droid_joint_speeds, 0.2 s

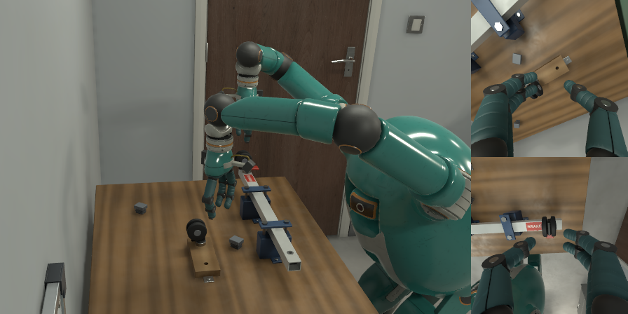R joints 143 102 -82 121 121 -104 151, 378 -306 207, 0 1 -100, -12 -99 -1, 43, tips 0 -31 145, 12 30 147, -12 29 146. L joints 152 42 -111 73 -49 83 100, 560 36 164, -1 0 -100, 67 74 -1, 42, tips 0 32 145, 12 -27 146, -12 -27 146. Torso joints 354. Base. Camera 896 1099 753, -31 -87 -38, -95 31 5

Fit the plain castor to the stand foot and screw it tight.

[0.00, 0.00, 0.00, 0.00, 0.00, 0.00, 0.00, 0.66, 0.000, 0.000, 0.000, 0.000, 0.000, 0.000, 0.000, 0.000, 0.000, -0.10, -0.69, -0.18, -0.71, 0.28, -0.08, 1.29, 0.67, 0.000, -0.001, 0.001, 0.000, -0.014, -0.001, 0.000, -0.014, -0.001, 0.001, 0.000, 0.000, 0.00]
